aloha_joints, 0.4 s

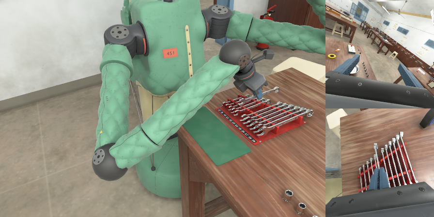R joints 67 24 -51 123 -93 92 -2, 586 91 92, -3 55 -84, 100 4 0, 3. L joints 74 48 -28 132 56 -72 -122, 659 174 428, 85 -52 -9, -47 -83 30, 110. Torso joints 467. Camera 1154 -455 603, -76 27 -60, 39 92 -8
[1.299, 0.834, -0.489, 2.302, 0.982, -1.249, -2.126, 1.00, 1.161, 0.417, -0.892, 2.142, -1.630, 1.602, -0.038, 0.03, 0.467]

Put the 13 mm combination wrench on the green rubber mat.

[1.300, 0.834, -0.490, 2.302, 0.982, -1.250, -2.126, 1.00, 1.152, 0.432, -0.880, 2.152, -1.635, 1.593, -0.001, 0.00, 0.467]
